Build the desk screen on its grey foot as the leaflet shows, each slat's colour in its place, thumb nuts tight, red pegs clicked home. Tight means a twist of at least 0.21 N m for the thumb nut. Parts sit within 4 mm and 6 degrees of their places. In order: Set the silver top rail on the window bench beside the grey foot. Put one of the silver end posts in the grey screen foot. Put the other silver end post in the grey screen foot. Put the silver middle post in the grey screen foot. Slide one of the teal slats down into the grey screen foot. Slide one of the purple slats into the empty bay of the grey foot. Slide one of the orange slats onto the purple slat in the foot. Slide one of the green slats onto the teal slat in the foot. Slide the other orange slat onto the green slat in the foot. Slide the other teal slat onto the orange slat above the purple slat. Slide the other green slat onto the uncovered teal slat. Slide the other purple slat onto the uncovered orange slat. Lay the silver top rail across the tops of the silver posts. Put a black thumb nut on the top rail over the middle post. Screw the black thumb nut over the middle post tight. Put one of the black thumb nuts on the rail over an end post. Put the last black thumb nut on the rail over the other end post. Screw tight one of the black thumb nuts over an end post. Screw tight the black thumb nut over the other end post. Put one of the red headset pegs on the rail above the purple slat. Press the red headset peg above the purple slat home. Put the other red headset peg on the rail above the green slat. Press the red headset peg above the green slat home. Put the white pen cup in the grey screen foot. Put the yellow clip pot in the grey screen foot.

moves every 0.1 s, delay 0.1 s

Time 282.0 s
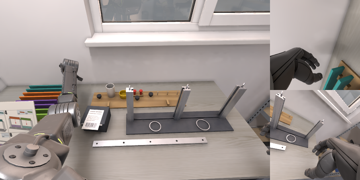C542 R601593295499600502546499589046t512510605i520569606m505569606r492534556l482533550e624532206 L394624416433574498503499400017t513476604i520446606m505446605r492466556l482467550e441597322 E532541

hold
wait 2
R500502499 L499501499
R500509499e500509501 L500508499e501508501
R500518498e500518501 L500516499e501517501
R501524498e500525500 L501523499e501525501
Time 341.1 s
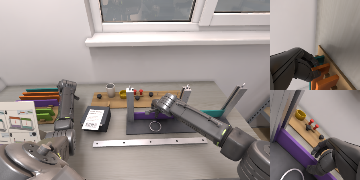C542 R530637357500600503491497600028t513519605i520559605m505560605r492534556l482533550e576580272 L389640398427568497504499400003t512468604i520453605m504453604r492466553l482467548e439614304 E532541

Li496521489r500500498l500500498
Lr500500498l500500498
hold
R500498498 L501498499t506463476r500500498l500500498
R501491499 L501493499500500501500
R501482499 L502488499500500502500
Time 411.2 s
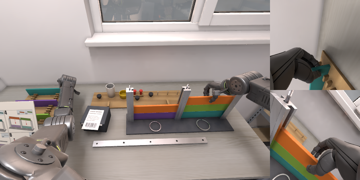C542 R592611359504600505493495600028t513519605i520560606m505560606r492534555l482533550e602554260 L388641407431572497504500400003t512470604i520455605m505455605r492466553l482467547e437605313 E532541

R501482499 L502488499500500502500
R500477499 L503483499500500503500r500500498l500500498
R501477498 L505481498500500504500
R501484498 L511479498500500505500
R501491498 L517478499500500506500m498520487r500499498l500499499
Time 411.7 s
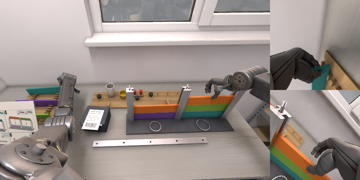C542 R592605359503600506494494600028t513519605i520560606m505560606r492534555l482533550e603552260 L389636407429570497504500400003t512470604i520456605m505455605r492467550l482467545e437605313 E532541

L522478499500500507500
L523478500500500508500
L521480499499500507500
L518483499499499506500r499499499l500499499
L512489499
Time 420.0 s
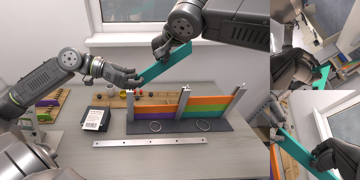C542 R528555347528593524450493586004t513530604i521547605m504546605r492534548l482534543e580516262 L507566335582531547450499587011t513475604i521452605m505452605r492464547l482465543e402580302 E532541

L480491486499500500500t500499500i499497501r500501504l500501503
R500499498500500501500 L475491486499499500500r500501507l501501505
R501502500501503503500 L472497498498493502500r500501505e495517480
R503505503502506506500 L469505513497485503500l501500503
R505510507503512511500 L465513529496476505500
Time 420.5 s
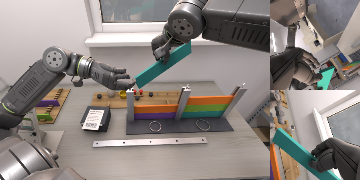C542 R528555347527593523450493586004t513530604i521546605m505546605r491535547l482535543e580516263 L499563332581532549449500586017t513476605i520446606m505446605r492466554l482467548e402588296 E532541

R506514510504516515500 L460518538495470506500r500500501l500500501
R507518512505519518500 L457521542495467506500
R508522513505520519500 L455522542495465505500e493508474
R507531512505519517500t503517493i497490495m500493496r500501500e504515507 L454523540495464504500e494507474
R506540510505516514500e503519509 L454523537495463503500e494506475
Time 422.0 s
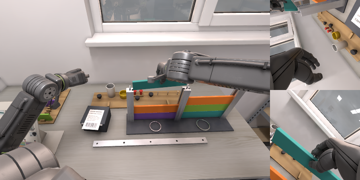C542 R531582355503596527492473596004t513530604i521546605m505546605r491536547l482535543e584529268 L439591369465547581409500460017t513476605i520446606m505446605r492466555l482467550e403604269 E532541

L455527493503463502500
L456528489502463503500
L457531486502464503500
R500499498 L458533483501464503500
L459536482501463501500
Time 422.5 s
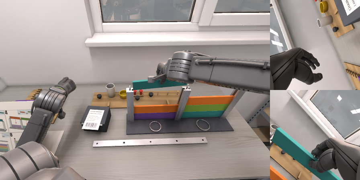C542 R531582355503596527492473596004t513530604i521546605m505546605r491536547l482535543e584530268 L419603366427544553441501419017t513476605i520446606m505446605r492466555l482467550e416617263 E532541

L461539481500463500500
L465542483499465497500
L469543486499468496500
L476538490499475495500
Ri497489496m500494497 L482533494500483496500
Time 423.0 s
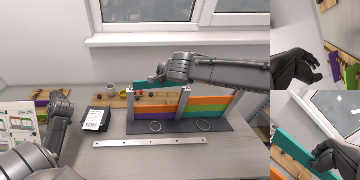C542 R531582355503596527492473596004t513530604i521546605m505546605r491536547l482535543e584530268 L401620358412545511488501401017t513476605i520446606m505446605r492466555l482467550e432627262 E532541

L487527497500491497500
L489524498
L491521499
L492518499
L495512499
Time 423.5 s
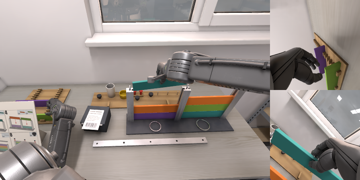C542 R531582355503596527492473596004t513530604i520546605m505547605r491536547l482535543e584529268 L395632356413549497504500400017t513476605i520446606m505446605r492466555l482467550e437629263 E532541

hold
hold
hold
hold
R500499499501502501500
R501499500501503502500
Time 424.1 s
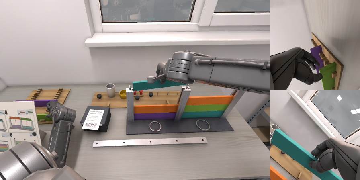C542 R531582355503596527492473596004t513530604i520546605m505547605r491536547l482535543e584530268 L393636356413549497504500400017t513476605i520446606m505446605r492466555l482467550e437629262 E532541

R501499500501504503500
R501499500500504503500t504518494i497489495m499494498
R501499499500503502500
R500499499500502501500
hold
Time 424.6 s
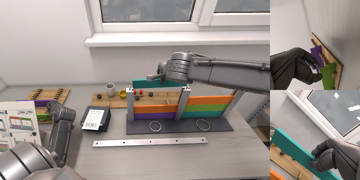C542 R531582356501596528498472596004t513530604i520546605m505547606r491536547l482535543e584530268 L393636356413549497504500400017t513476605i520446606m505446605r492466555l482467550e437629262 E532541

hold
hold
R500499498500500498500
R499498498499500496500
hold
hold
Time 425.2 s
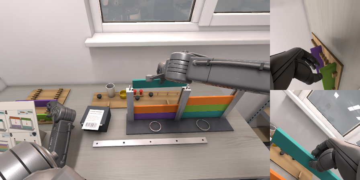C542 R530582356503596528498473596004t513530605i520546605m505547606r491536547l482535543e583530268 L393636356413549497504500400017t513476605i520446606m505446605r492466555l482467550e437629262 E532541

hold
hold
R501501499
R501504499499501500500
R501506499e501510503
R501506498e503512503
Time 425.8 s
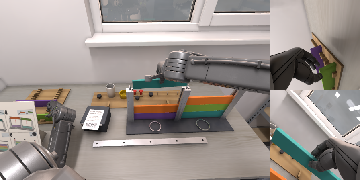C542 R531582356505596527498473596004t513530605i520546605m505547606r491536547l482535543e582530269 L393636356413549497504500400017t513476605i520446606m505446605r492466555l482467550e437629262 E532541

R500504496e505510501
R500502494
R499501495499500500500
R498501497
R497501500498500500500
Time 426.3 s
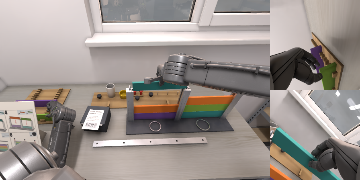C542 R530584355505597526498474597004t513530605i520546605m505547606r491536547l482535543e583533269 L393636356413549497504500400017t513476605i520446606m505446605r492466555l482467550e437629262 E532541

R496501502498500500500e496509505
R498502502498500501500e499514505
R500503501498500502500e503515503
R501502499
R501501497498500502500
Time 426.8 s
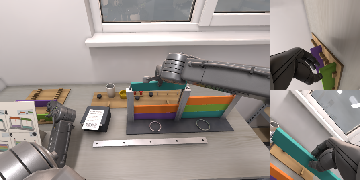C542 R529585356504597522499478597004t513530605i520546605m505547606r491536547l482535542e583536271 L394636356413549497504500400017t513476605i520446606m505446605r492466555l482467550e438629262 E532541

R501501498496500501500
R501502501493500501500e496509504
R502504505490500501500e492515507
R502505506488500501500e489519509
R502503504491500501500e491514507
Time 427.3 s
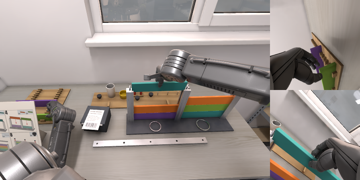C542 R530587356502599515499485599004t513530605i520546605m505547606r491536547l482535543e582539272 L394636356413549497504500400017t513476605i520446606m505446605r492466555l482467550e437629262 E532541

Re494509505
R500499499
hold
R500499499500500500500
hold
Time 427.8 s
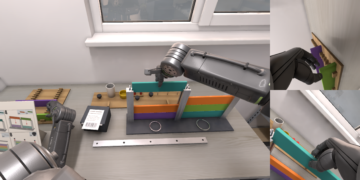C542 R530588357501600507499493600004t513530605i520546605m505547606r491536547l482535542e580543273 L393635356413549497504500400017t513476605i520446606m505446605r492466555l482467550e437629262 E532541

hold
hold
R501508498e501509501
R501518498e502519502
R501533498499500500500e502533503
R501543499e501541503
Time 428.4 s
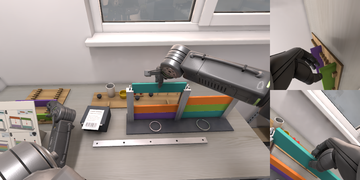C542 R530590357501600507499493600004t513530605i520546605m505547606r491536547l482535542e580545274 L394635356413549497504500400017t513476605i520446606m505446605r492466555l482467550e437629262 E532541

R501546499
R500543499
R500533498
R500523498e497518501
R500513498e498514500
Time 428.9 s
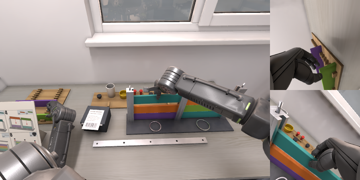C542 R530608357501600506499494600004t513530605i520546605m505547606r491536547l482535543e580559274 L394636356413549497504500400017t513476605i520446606m505446605r492466555l482467550e437629262 E532541

R500505498500500500500
hold
hold
hold
R501500499t503514495i498491497m500496498 L499503499
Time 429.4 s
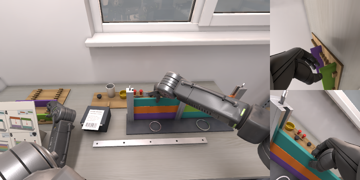C542 R530611357501600506499494600004t513530605i520546605m505547606r491536547l482535542e580563274 L393636356413549497504500400017t513476605i520446606m505446605r492466555l482467550e437629262 E532541

Rt501505499i499497499m500498500 L497506499500500501500
Rt500499500i500501500m500501500 L494510498
Rt500499500i500501500m500501500 L494511498
Rt500498500i500502500m500502500 L494511499
R500500499t500498500i500502500m500503500 L495509499
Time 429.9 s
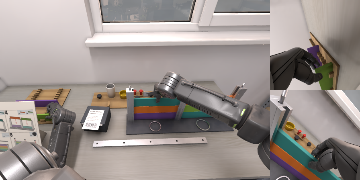C542 R530611357501600506499494600008t513528605i520547605m505548606r491536547l482535542e580563274 L392639356412548497504500400017t513476605i520446606m505446605r492466555l482467550e437629261 E532541

Rt500495500i500506500m500507500r500499501l500500501 L496506499
Rt500491500i500511500m500511500r500500503l501498502
Rt500493499m500509499r500499503l500499503
Rr500499506l501498504
Rl500499505
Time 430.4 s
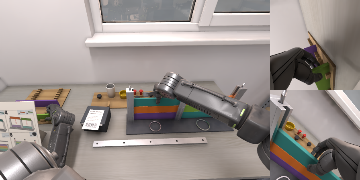C542 R530611357501600506499494600026t513520605i520558605m505559606r492535550l482533545e580563274 L390641356412548497504500400017t513476605i520446606m505446605r492466555l482467550e437629261 E532541

Ri500501500r500499504
Rr500499502 Lt500495500i500506500m500504500
Rr500500501 L500499499
Rr500500501l500500501 Lt500495500i500506500m500505500
Lt500495500i500507499m500505500
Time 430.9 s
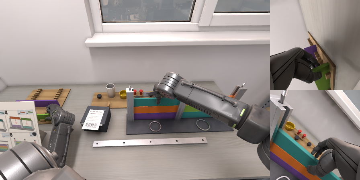C542 R530611357501600506499494600028t513519604i520559605m505560605r492534555l482532549e580563274 L390641356412548497504500400010t513472605i520451606m505449605r492466555l482467550e437629261 E532541

L500499499t500495500i500507499m500505500
Lt500500499i499501499m500505500
Lt501491497i498505498m500503498
Lt503474489i496512495m499509495r500500498l500500498
Lt505461478i495520491m499515490
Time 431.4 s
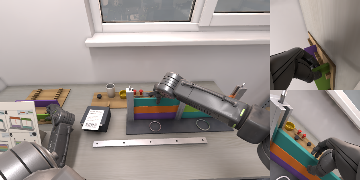C542 R530611357501600506499494600028t513519604i520559605m505560605r492534555l482532550e580563274 L390642356412548497504500400005t513471605i520454606m505453605r492466555l482467550e437629261 E532541

Lt506459474i495522488m499518488r500500497l501500498
Li495523488m499519488l501499498
L500499499r500500498
Lr500500498l500500498
Lr500500498l500500498
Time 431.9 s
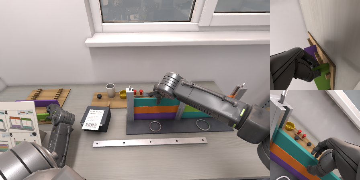C542 R530611357501600506499494600028t513519604i520559605m505560605r492534555l482532550e580563274 L390642356412548497503500400003t512469604i520454606m505453605r492466552l483466547e437629261 E532541

R501498499 L500498499500500501500
R500490499 L501494499r500500498l500500498
R500482499 L502488499500500502500
R500476498 L503483498500500503500
R501477498 L505480498r500499498l500499499
R500483498 L508477499500500503500
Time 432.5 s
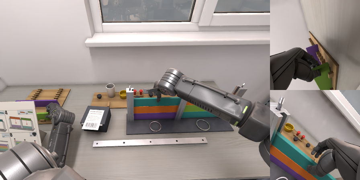C542 R530607357501600506499494600028t513519604i520559605m505560605r492534555l482532550e580561274 L391639356412547497503500400003t512469604i520454606m506453605r492466549l482467544e437629261 E532541

L512474499500500503500
L515472500500500503500
L515471500500500503500
L514473500
L511477499500500502500e507502509
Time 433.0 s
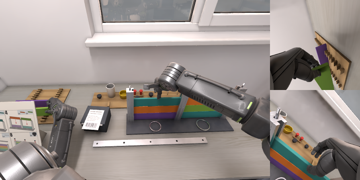C542 R530603357501600506499494600028t513519604i520559605m505560605r492534555l482532550e581559274 L395629356410543497503500400003t512469604i520454606m506453605r492465548l482466543e438629263 E532541

L508485499e508503507
hold
L502497498500499501500
L500499498
hold
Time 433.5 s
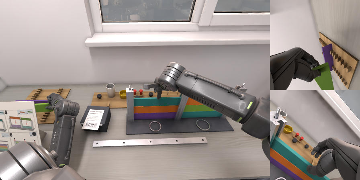C542 R530603357501600506499494600028t513519604i520559605m505560605r492534555l482532550e580559274 L398623356409542497503500400003t512469604i520454606m506453605r492465548l482466543e440629266 E532541

L500499499m498520487r500499499l500499499
R501495498500499500500 L502495501500502500500
R501488497500497500500 L504488503500504500500
R501476495500494500500 L510478508500510500500
R501463492501490500500e508480496 L517469512500516500500e491497506
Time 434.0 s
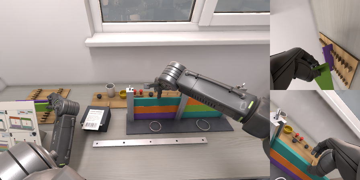C542 R530602357501600506498495600028t513519604i520559605m505560605r492534555l482532550e581558274 L399621357409542498502500400003t512469604i520454606m505453605r492464547l482465543e439629266 E532541

R500451490501487500500 L525464515500524499500e477491506
R501442489501485500500 L531463516500530498500
R501437488500484499500 L535466514499534498500
R501436487500483499500 L538470511499535498500
R501435487500483499500 L540474507499536498500
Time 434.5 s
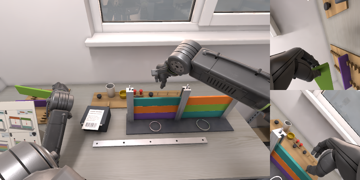C542 R530582354501600507480494598028t513519604i520559605m505560605r492534555l482532550e585548272 L409608364414544527469500405003t512469604i520454606m505453605r492464547l482465542e430625268 E532541

R500435487501482500500e501472494 L542476504499536498500
R501436488501483500500e498465493 L542477501499536499500
R501437488501483500500e495461492 L543478498499537499500t507462475r499499500
R501453490500485500500e495467492 L544480496499537499500
R500480493500489500500 L545480493500537499500
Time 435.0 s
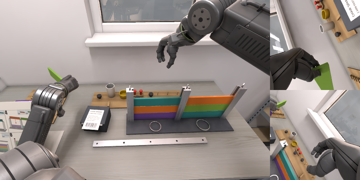C542 R530556349500600508457493590028t513519604i520559605m505560605r492534555l482532550e585536269 L427599368439546565427499432003t512469604i520454606m505453605r492464547l482465542e416617267 E532541

R500504496500493500500 L546481491500536499500
R501517499 L547481489500536500500
R501516499 L548481486500536500500e480478510
L549480484501536499500
L550480481501536499500
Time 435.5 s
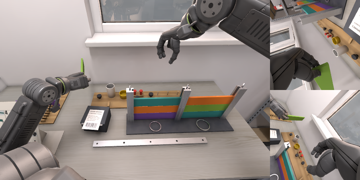C542 R530554348499600507447493585028t513519604i520559605m505560605r492534555l482532550e586533268 L447591365480547586403498478003t512469604i520454606m505453605r491464547l482465542e405607268 E532541

R500500498 L551480479502536499500
L552480476502537499500
L553479474502537499500
L555479472502536498500
L556479470502536498500
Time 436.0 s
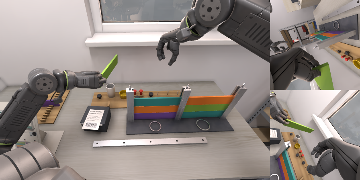C542 R530555348499600507447493585028t513519604i520559605m505560605r492534555l482532550e587534268 L470583357525545586404499529003t512469604i520454606m505453605r491464547l482465542e401600277 E532541

L556479468503535498500
L556478466503535497500
L553479467503532497500
L547482469502528497500
L537486475502522498500e505474531
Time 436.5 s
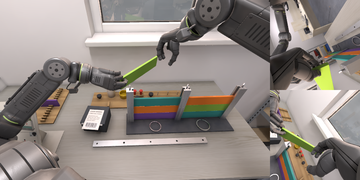C542 R530555348499600507447493585028t513519604i520559605m505560605r492534555l482532550e586534268 L495574343565541564430500571003t512469604i520454606m505453605r491464547l482465542e402591293 E532541

L527489480501516498500e504479523
L517493487500510498500t507462476m499521486e503485515
L509495493
L504498497500502499500
L501499498
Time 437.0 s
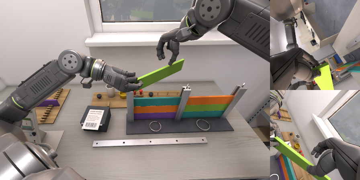C542 R530555348499600507447493585028t513519604i520559605m505560605r492534555l482532550e586534268 L506570335578539549447500585003t512469604i520454606m505453605r491464547l482465542e404583302 E532541

hold
hold
R499508500500499500500
R498516502499498500500
R497522502499497500500
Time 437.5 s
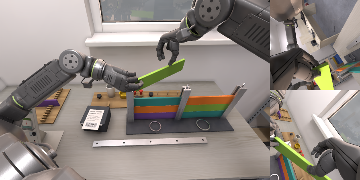C542 R530556348499600507447493584028t513519604i520559605m505560605r492534555l482532550e586534268 L507570335579538548448500585003t512469604i520454606m504453605r491464547l482465542e404583302 E532541

R498523502
R499522501
R500519500
R500513499
hold
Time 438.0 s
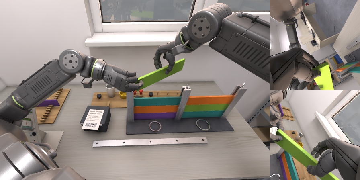C542 R529565350499600506445494583028t513519604i520559605m505560605r492534555l482532550e587539269 L507570335579538548448500585003t512469604i520454606m504453605r491464547l482465542e404583302 E532541

hold
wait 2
Rt500504500i500494500m500495500
R501500498
Ri500494500e499498501
Rt500503501i500494500m500495500
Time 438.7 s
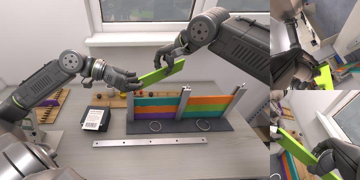C542 R529566350499600506445494583022t513521604i520556606m505556605r492534555l482532550e587540270 L507570335579538548448500585003t512469604i520454606m504453605r491464547l482465542e404583302 E532541

Rt500503501i500494500m500495500
Rt500503500i500494500 Lt506462477
Rt500505500i500494500m500495500
Rt500506500i500493500m500495500
Ri500496500m500495500
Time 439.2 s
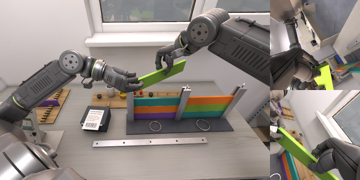C542 R529567350499600506445494583011t513526605i520548606m505550605r492534555l482532550e587540269 L507570335579538548448500585003t512469604i520454606m504453605r491464547l482465542e404583302 E532541

Rt500501500i499499499m500495500
Rt500500499i499499498m500495500
Rt501511497i498493498m500498499
Rt501519494i498490496m500497497r500500498l501501498
Rt502524492i497488496m500495496
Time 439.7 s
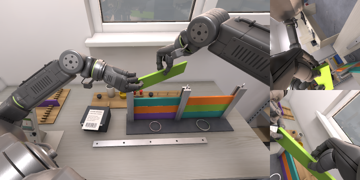C542 R529567350499600506445494583006t513526605i520545606m505544606r492534555l482532550e587540269 L507570335579538548448500585003t512469604i520455606m504453605r491464547l482465542e404583302 E532541

Rt502521492i497487495m500493495r500500497
Rl501500498
Rm499492496r500500498
Rr500500498l500500498
L501499499t503478491i498511495m500511494
Rr500500498l500500498 Lt501500500i500501500m500501500
L502499499t500501500i500499500m500499500
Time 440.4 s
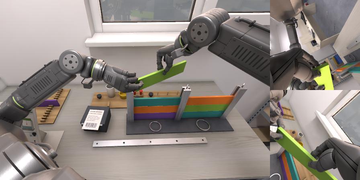C542 R529567350499600506445494583004t513529605i522545606m506545605r492534551l482533546e587540269 L506570335579538548448500585003t512469604i520455606m505453605r491464547l482465542e404583302 E532541

Rm499493496r500500498l500501498 Lt500501500i499498500m499498500
L501500499t499501499i499498499m500498499
Lt499502500i499498500m500498500
Rr500501499l500501499 L496498496t500506500i500492500m500493500r500502502l500501503
L490494492t500504500i500492499m500494500r500501502
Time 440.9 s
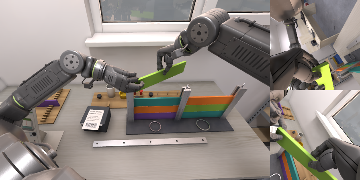C542 R529567350499600506445494583004t513529605i522545606m505545605r492534549l482534544e587540269 L507570335579538548448500585009t512472604i520451606m504450605r491464547l482465542e404583302 E532541

L482490487i500495499r500502506l501502505
L477488484i500500499m501499500r500500504l500501502
R500500499501502500500r500501499 L474494493501495500500t501499500i500501500r500500502l501502503
R501502501502506500500 L474504510501486499500r500500502l501501502
R502506504504513500500 L472517529501477499500m500501500l501501502e497523471
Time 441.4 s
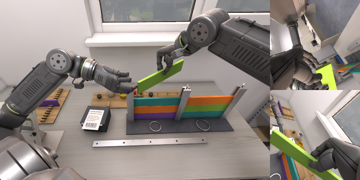C542 R529567350499600507445494583004t512529605i522544606m505546605r492535548l482535543e587540269 L500567332578538549447500585019t512476604i520445605m505444605r491465552l482467547e403589297 E532541

R502509506505520501500 L469525542500469499500i500501500
R502511508507525501500 L465530546500465500500m500501500r500500502l500500501
R502512509508528501500 L462532546500462500500
R502516508508527501500e492494503 L460533544500462500500
R502523507507523501500 L458533541500461501500
